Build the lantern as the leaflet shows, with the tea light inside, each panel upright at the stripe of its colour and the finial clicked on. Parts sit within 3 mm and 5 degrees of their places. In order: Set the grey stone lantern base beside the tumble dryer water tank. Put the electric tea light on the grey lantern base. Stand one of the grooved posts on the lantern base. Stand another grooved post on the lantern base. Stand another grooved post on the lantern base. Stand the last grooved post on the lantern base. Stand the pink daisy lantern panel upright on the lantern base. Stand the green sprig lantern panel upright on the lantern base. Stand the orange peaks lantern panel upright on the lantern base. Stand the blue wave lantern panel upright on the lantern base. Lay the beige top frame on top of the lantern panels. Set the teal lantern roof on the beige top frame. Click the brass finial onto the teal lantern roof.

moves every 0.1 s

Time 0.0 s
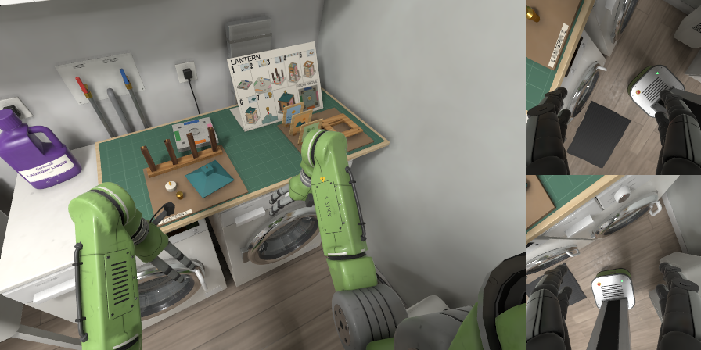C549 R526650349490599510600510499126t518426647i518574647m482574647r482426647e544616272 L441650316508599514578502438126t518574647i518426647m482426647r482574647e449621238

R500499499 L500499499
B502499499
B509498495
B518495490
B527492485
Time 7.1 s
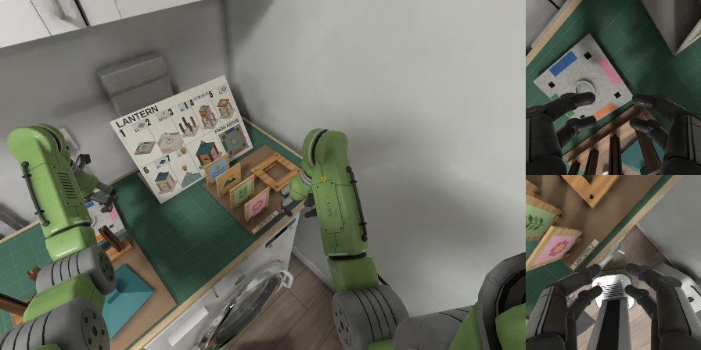C549 R527649349490599510600510499034t518475646i518525647m482525647r482475647e545615271 L381654352499600503600500502045t518531631i518469631m482469631r482531631e417619288

hold
hold
R504497503501500500500 L499499499500502500500
R508493508502501500500 L498500498499505500500
R511490512505503499500 L497500498499508500500
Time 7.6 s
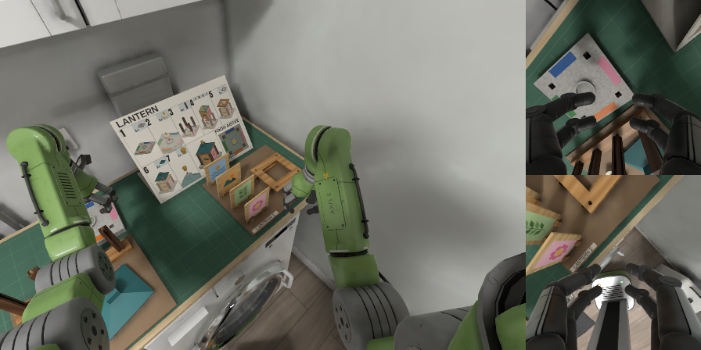C549 R529647351491599512600510498034t518475646i518525647m482525647r482475647e545615272 L380654352500600502600500497045t518531631i518469631m482469631r482531631e417618289

R513489515508505498500 L497499499500511500500
R516486518511506497500 L497499499500515500500
R519483521514507496500 L497499498500517500500
R520482523516509496500 L497499498500518500500
R520482524516509495500 L496499498500519500500
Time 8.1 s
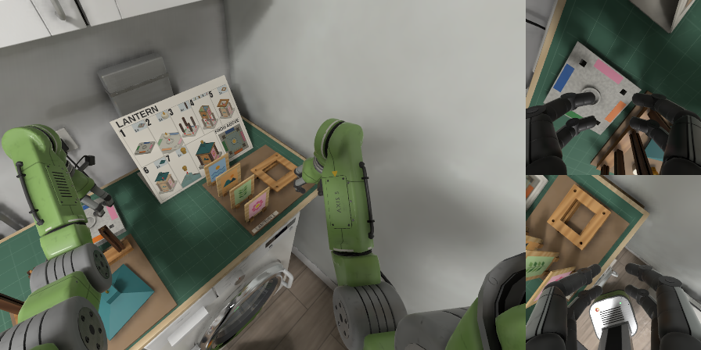C549 R538639363500594535599505487034t518475646i518525647m482525647r482475647e545617274 L378654352501600501595500468045t518531631i518469631m482469631r482531631e416617289

R521482524515509494500 L496500498500519500500
R520483524514508494500 L496500498500519500500
R517486520512507495500 L497500498500519500500
R514487516510506496500 L497500498500519500500
R511490512507504497500 L496499498500519501500
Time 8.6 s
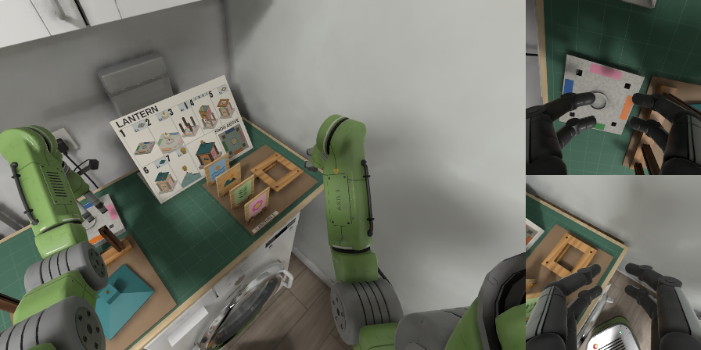C549 R547631375513584553597501474034t518475646i518525647m482525647r482475647e545620276 L375655352501600501577500436045t518531631i518469631m482469631r482531631e414616289

R509492509505502498500 L496499498500519501500
R506496505 L497500498500519500500
R503497502 L497500499500519500500
L496499499500519500500
L496500498500519501500
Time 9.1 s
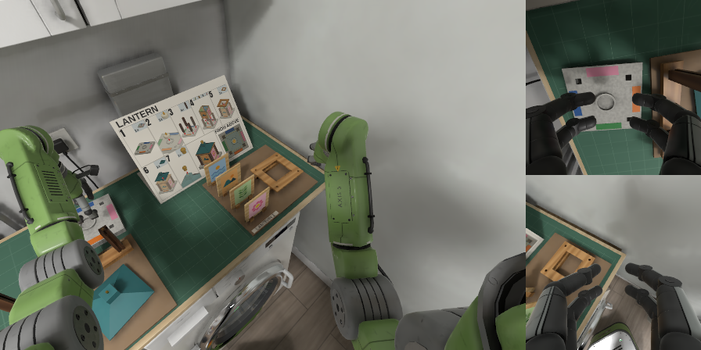C549 R549630377515582555596500474034t518475646i518525647m482525647r482475647e546620278 L373655352501600500550500413045t518531631i518469631m482469631r482531631e413614289

L497500498500519501500
L497500498500519500500
L496499499500519500500
L495501498500518501500
L489505497500512501500
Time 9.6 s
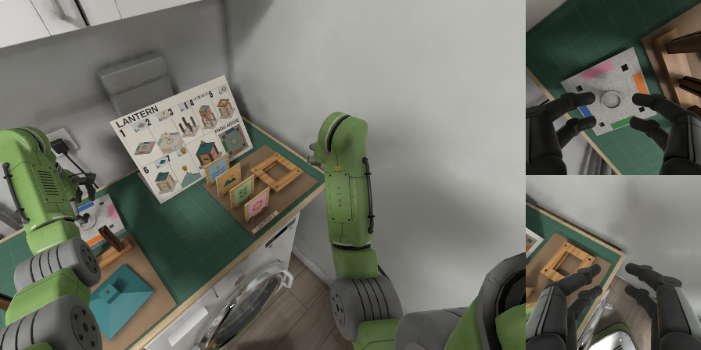C549 R549630377515582555596500474034t518475646i518525647m482525647r482475647e546620278 L370656351500600500518500402045t518531631i518469631m482469631r482531631e412613289

L483509497500506500500
L485510498500503500500
L492511498
L497508498
L500503498
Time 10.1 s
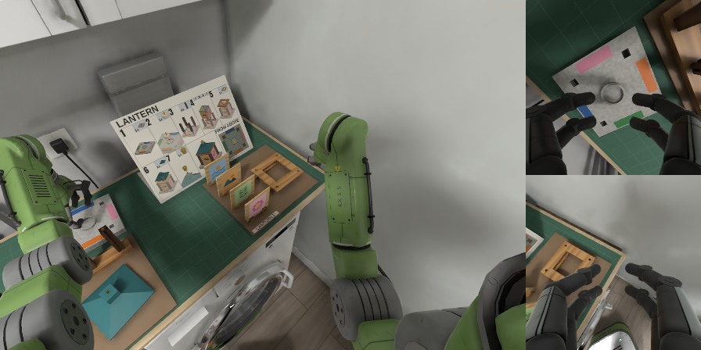C549 R549630377515582555596500474034t518475646i518525647m482525647r482475647e546620278 L364662351501600499514499401045t518531631i518469631m482469631r482531631e409611289

hold
hold
L501499499
hold
L501500499
L501505499
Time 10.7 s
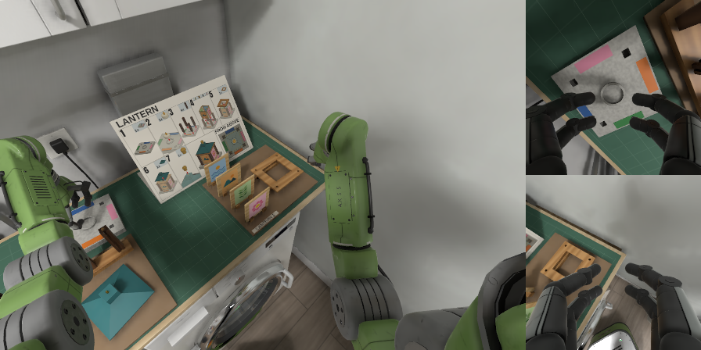C549 R549630377515582555596500474034t518475646i518525647m482525647r482475647e546620278 L364662351500600499514499401045t518531631i518469631m482469631r482531631e409611289

L501512499
L501520499
L501524499
L501522498
L501515499
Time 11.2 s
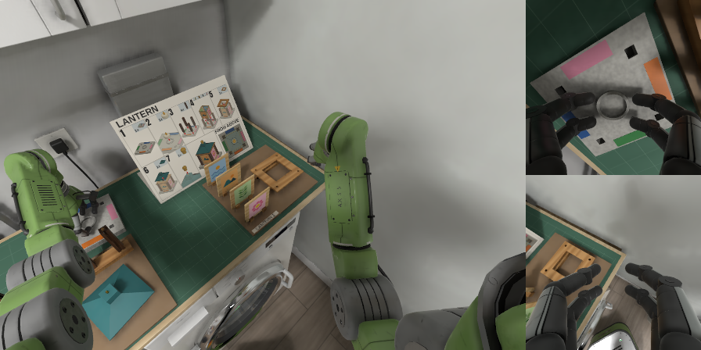C549 R549630377515582555596500474034t518475646i518525647m482525647r482475647e546620278 L364674351500600499514499401045t518531631i518469631m482469631r482531631e409613289

L501508499
L501503499
hold
L501501498
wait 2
Lt500496500i500506500m500506500r500494500
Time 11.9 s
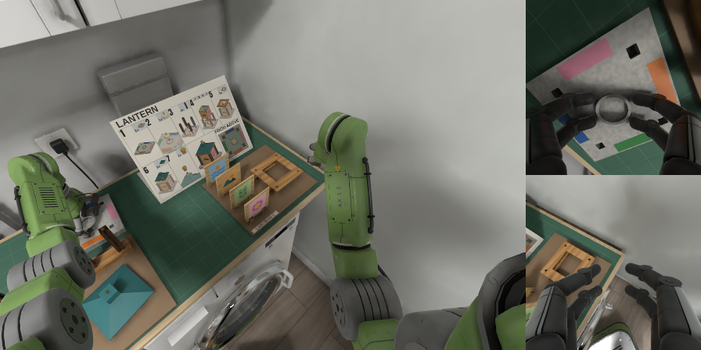C549 R549630377515582555596500474034t518475646i518525647m482525647r482475647e545620278 L364675351500600500514500401045t518531631i518469631m482469631r482531631e409613288

Lt500490500i500511500m500511500r500489500
Lt500488500i500512500m500512500r500488500
Lt500497499i500504499m500504499r500496499
Lt500494496i500511494m500511494r500489494
L501501499t500489492i500519488m500519488r500481488
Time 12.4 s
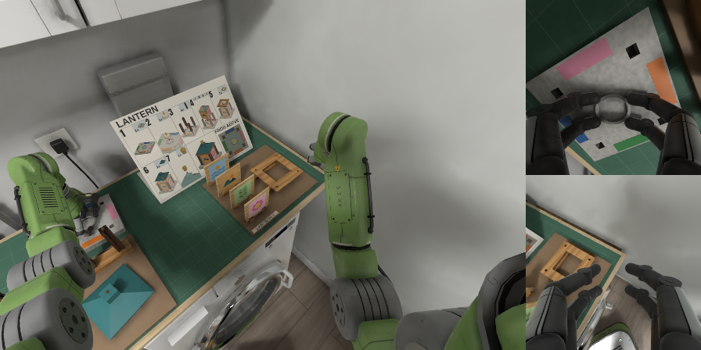C549 R549630378515582555596500474034t518475646i518525647m482525647r482475647e545620278 L364675351500600500514500401032t518524631i518476631m482476631r482524631e409613289

Lt500487493i500521488m500521488r500479488
Li500520489
R501499499
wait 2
L501493499
L501486499
